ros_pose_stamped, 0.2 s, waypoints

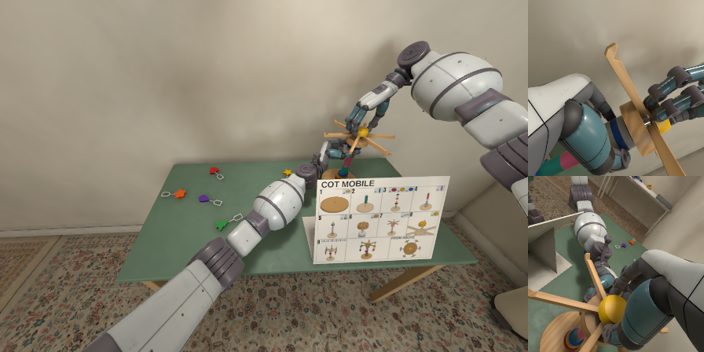R 847 -417 299, 1 1 -100, -17 98 1, 46, tips 21 25 153, 34 92 155, 9 91 154. L 846 -406 215, 1 -99 14, -100 -1 -1, 30, tips 22 -24 153, 22 -93 155, 9 -55 79. Base. Head -2 43. Camera 229 -4 643, 73 -3 -69, -4 -100 0
right_pose: {position: {x: 0.8473, y: -0.4172, z: 0.2994}, orientation: {x: -0.087, y: 0.996, z: 0.003, w: 0.003}}
right_gripper: {position: 0.0457}
right_thumb: {thumb_x: 0.0214, thumb_y: 0.0252, thumb_z: 0.1530}
right_index: {index_x: 0.0336, index_y: 0.0916, index_z: 0.1545}
right_middle: {middle_x: 0.0088, middle_y: 0.0910, middle_z: 0.1542}
left_pose: {position: {x: 0.8456, y: -0.4058, z: 0.2149}, orientation: {x: 0.465, y: -0.463, z: 0.538, w: 0.529}}
left_gripper: {position: 0.0299}
left_thumb: {thumb_x: 0.0216, thumb_y: -0.0235, thumb_z: 0.1530}
left_index: {index_x: 0.0216, index_y: -0.0925, index_z: 0.1548}
left_middle: {middle_x: 0.0087, middle_y: -0.0551, middle_z: 0.0791}
base: {forward: 0.0000, left: 0.0000, turn_left: 0.000}
head: {pan: -0.042, tilt: 0.756}

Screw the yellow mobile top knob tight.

right_pose: {position: {x: 0.8470, y: -0.4172, z: 0.3004}, orientation: {x: -0.074, y: 0.997, z: 0.002, w: 0.002}}
right_gripper: {position: 0.0307}
right_thumb: {thumb_x: 0.0218, thumb_y: 0.0329, thumb_z: 0.1522}
right_index: {index_x: 0.0331, index_y: 0.0862, index_z: 0.1540}
right_middle: {middle_x: 0.0084, middle_y: 0.0868, middle_z: 0.1535}
left_pose: {position: {x: 0.8446, y: -0.4061, z: 0.2150}, orientation: {x: 0.465, y: -0.464, z: 0.536, w: 0.529}}
left_gripper: {position: 0.0146}
left_thumb: {thumb_x: 0.0215, thumb_y: -0.0316, thumb_z: 0.1519}
left_index: {index_x: 0.0228, index_y: -0.0817, index_z: 0.1533}
left_middle: {middle_x: 0.0087, middle_y: -0.0545, middle_z: 0.0798}
base: {forward: 0.0000, left: -0.0001, turn_left: 0.000}
